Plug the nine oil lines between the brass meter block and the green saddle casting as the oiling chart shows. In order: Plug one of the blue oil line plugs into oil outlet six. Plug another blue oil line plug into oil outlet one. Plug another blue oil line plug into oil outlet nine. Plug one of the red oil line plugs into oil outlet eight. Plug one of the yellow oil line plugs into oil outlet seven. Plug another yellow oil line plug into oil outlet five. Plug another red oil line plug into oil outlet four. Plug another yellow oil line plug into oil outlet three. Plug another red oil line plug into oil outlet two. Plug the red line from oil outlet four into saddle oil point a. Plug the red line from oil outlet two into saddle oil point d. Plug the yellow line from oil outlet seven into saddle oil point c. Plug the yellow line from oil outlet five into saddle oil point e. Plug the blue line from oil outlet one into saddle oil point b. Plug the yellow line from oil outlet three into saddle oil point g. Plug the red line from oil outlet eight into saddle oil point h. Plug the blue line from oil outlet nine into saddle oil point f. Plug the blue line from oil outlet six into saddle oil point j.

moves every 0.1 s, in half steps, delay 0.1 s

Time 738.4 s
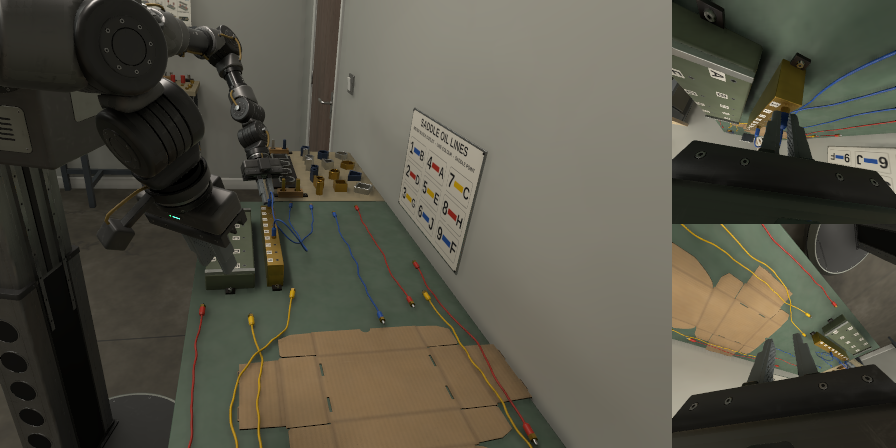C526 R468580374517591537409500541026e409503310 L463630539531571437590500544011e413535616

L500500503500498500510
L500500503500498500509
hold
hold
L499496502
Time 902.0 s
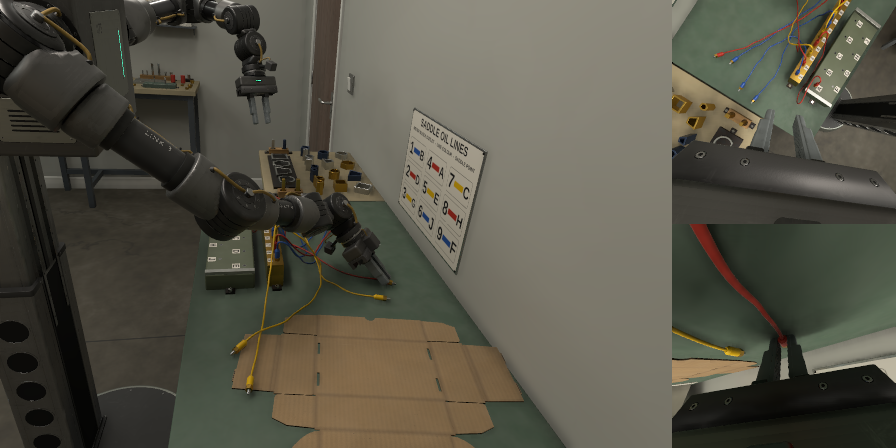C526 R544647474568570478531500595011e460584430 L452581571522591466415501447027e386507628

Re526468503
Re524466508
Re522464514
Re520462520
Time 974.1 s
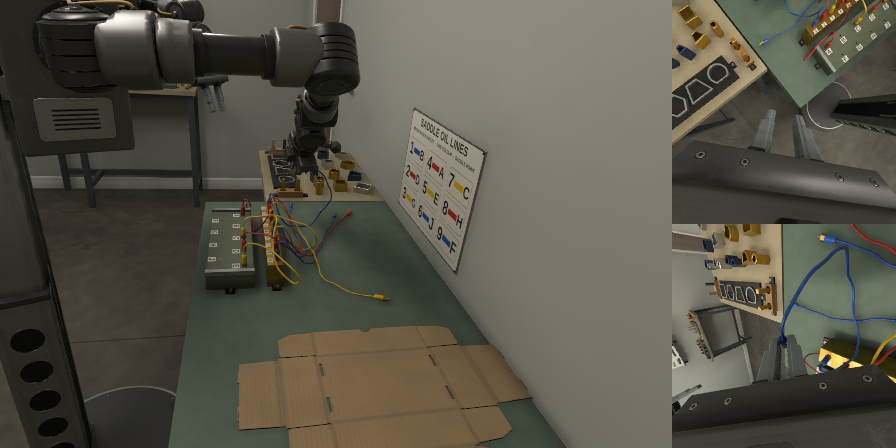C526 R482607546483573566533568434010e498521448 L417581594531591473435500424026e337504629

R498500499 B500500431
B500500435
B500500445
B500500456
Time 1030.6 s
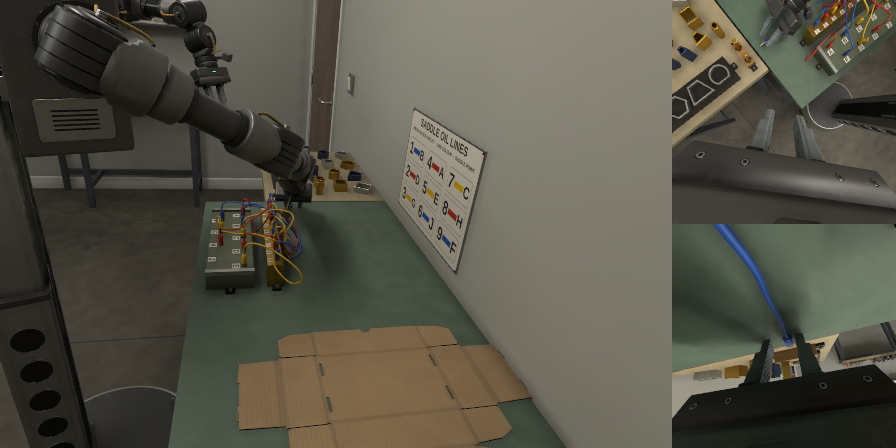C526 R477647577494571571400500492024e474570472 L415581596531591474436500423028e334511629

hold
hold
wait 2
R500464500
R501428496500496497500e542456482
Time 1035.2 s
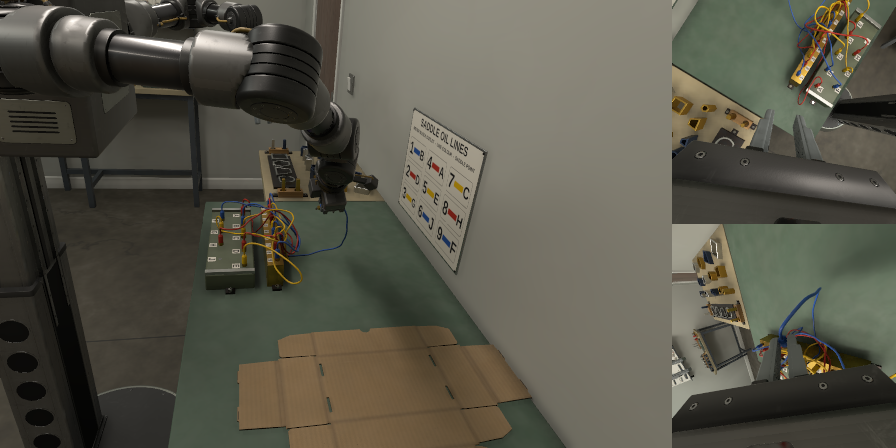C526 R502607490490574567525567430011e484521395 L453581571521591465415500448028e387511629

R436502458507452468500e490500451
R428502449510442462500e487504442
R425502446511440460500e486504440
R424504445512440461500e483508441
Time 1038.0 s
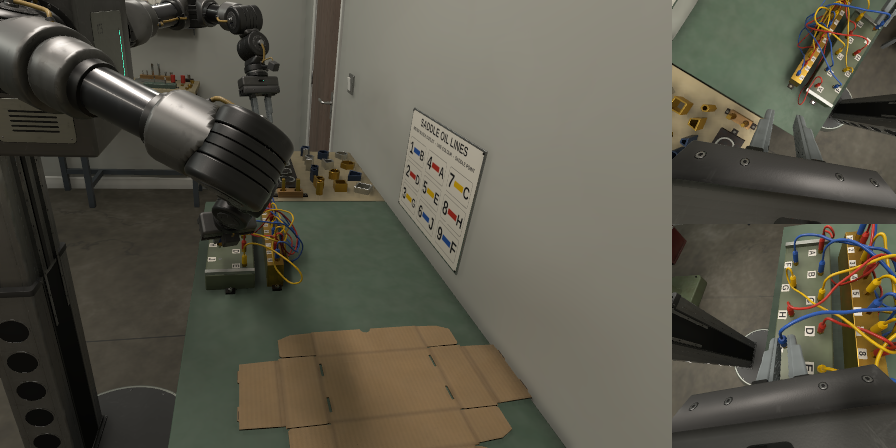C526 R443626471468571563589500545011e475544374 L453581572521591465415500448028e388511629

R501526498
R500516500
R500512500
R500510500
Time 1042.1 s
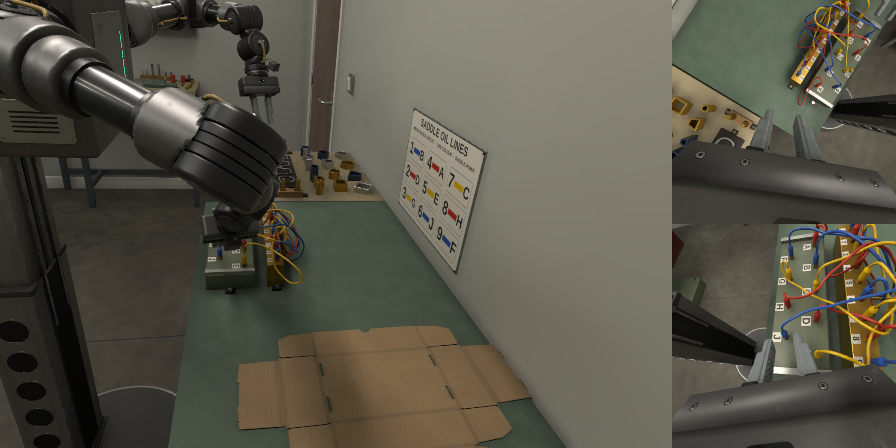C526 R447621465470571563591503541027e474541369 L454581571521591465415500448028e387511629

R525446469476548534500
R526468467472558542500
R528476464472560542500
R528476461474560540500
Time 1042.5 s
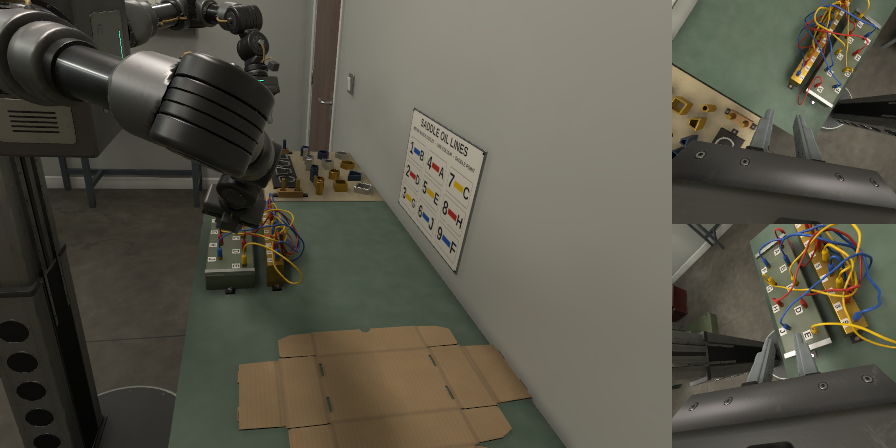C526 R452609458473575561595532502027e471528361 L453581572521591465415500448028e387511629

R527476463475562539500
R527476465476562537500e481468475
R527476465476564537500e484464475
R528476464477564536500
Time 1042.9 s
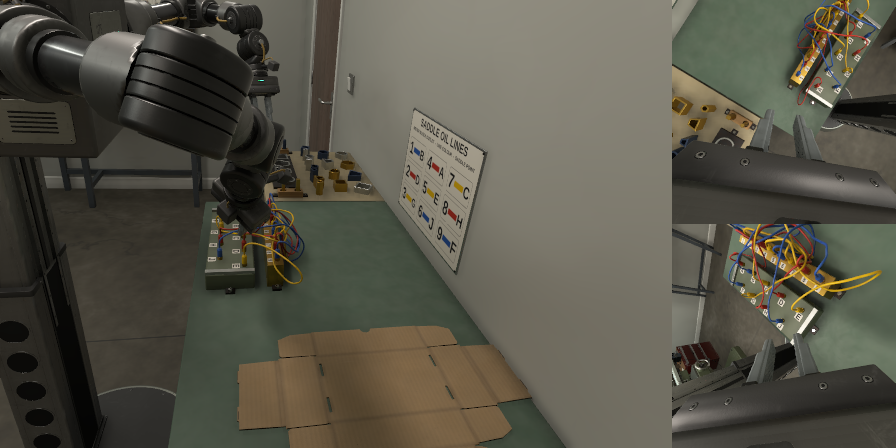C526 R458604450479579558571553454027e467522355 L453581571521591466415500448028e387511629

R528476464480564535500
R528476464480566535500
R527476463480568535500
R527476463483568535500
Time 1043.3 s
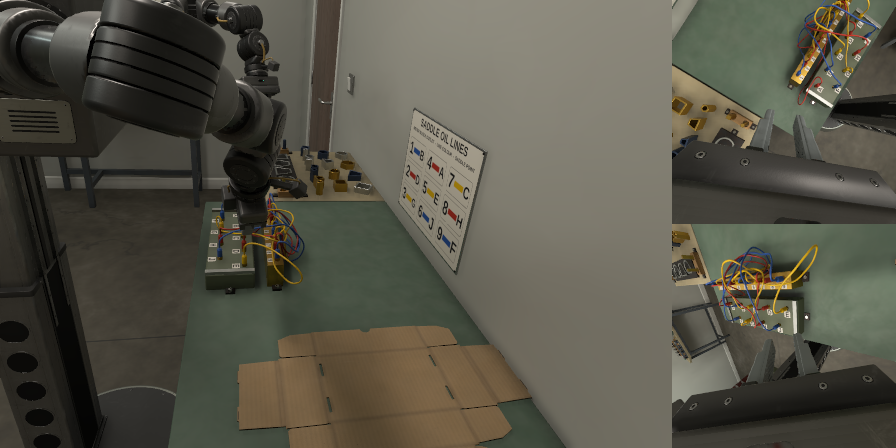C526 R464599442485583554523556421027e462516349 L454581571521591465415500448028e387511629

R528476464484568533500e477476477
R530476465485568532500e479474481
R528476464485570532500e479478481
R527476463487570530500e480482484
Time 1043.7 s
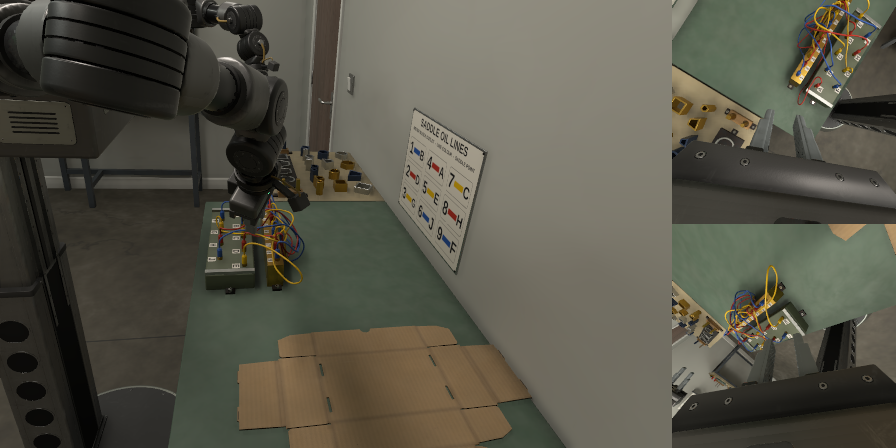C526 R471593434491586551467546418027e457511344 L453581571521591465415500448028e387511629

R528476464489570530500
R528474464489572530500
R528476464491572528500
R528476464492570527500
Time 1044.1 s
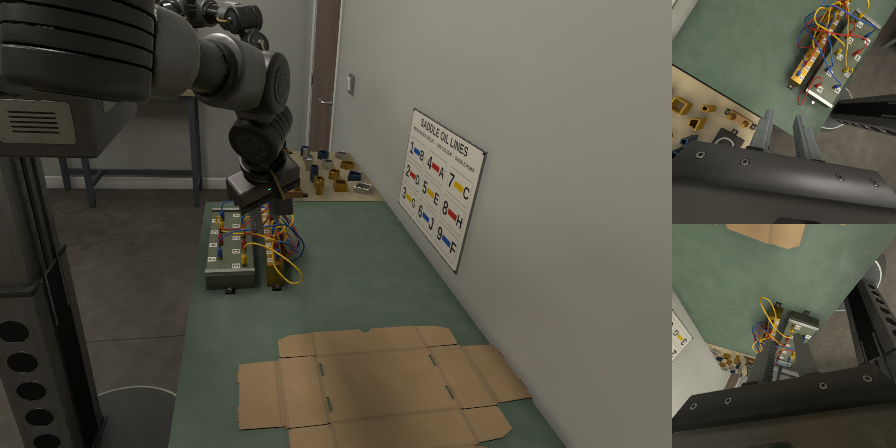C526 R477588425498589546420526446027e452508340 L453581571521591465415500448028e387511629

R528476464495570526500e481484488
R525478469496564525500
R522480472497556520500
R516486477497544513500
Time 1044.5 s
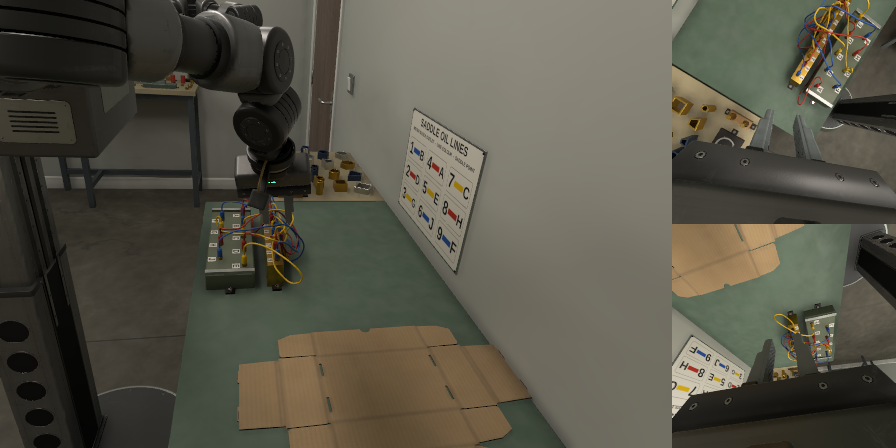C526 R482583418503590543401507492027e448506337 L453581571521591465415500448028e387511629

R512490484497532510500
R507492491499520507500
R504496495499510504500
R501500498499504502500
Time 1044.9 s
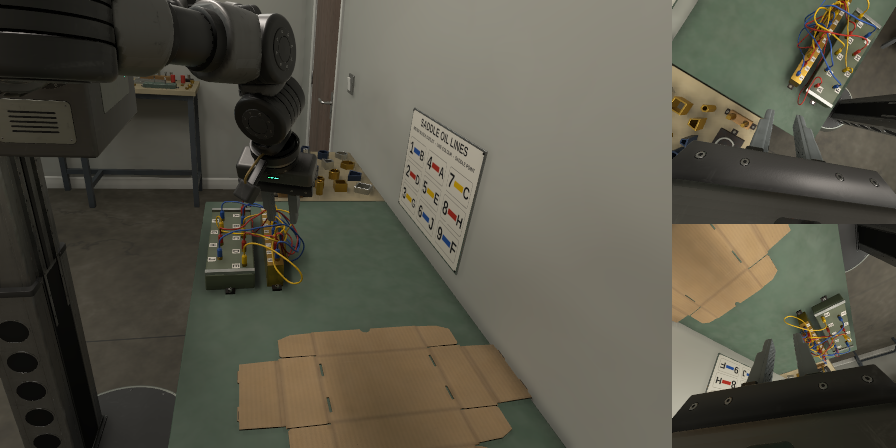C526 R485581415506591541401500514027e447505336 L454581571521591465415500448028e387511629

hold
R500500500
hold
hold
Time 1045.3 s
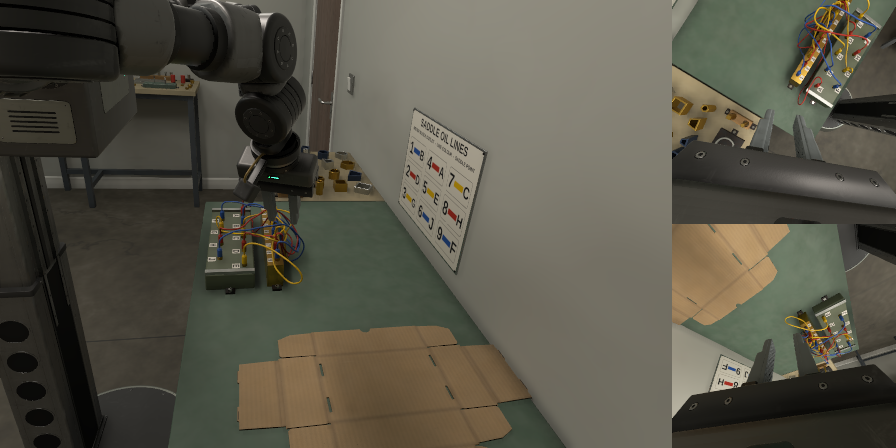C526 R485581415506591540401500515027e447505336 L454581571521591465415500448028e387511629

hold
hold
hold
hold
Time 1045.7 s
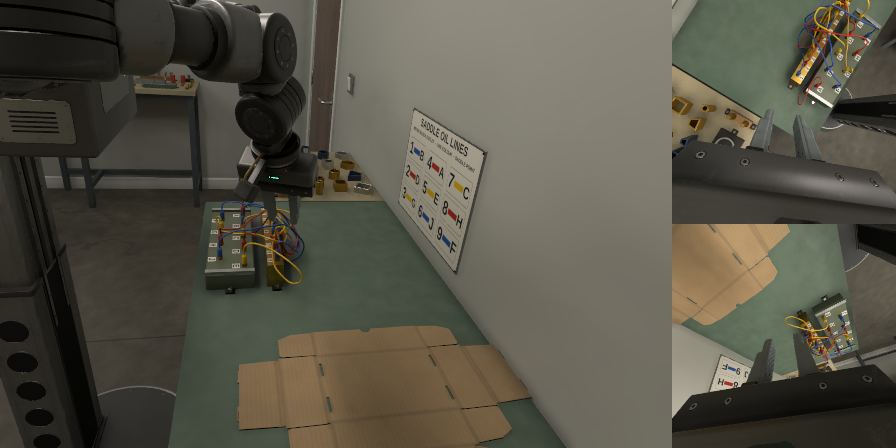C526 R485581415506591540401500515027e447505336 L454581571521591465415500448028e387511629

done
